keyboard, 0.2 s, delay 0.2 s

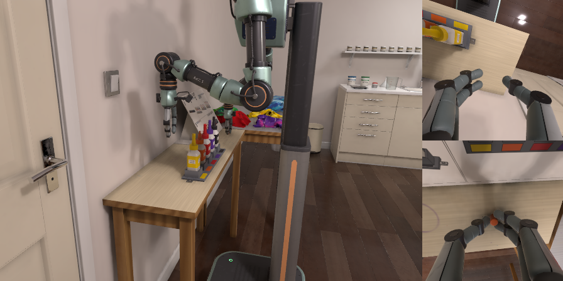R 116 493 1874, 2 100 8, 24 -8 97, 5, tips 0 -12 146, 12 10 147, -12 10 148. L -142 279 1050, 0 100 0, -2 0 -100, 34, tips 0 26 145, 12 -25 146, -12 -25 146. Base. Camera 513, 1 28 96, 100 -2 0

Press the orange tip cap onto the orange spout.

R> a5 r14 s5 x5 index 0 -1 0
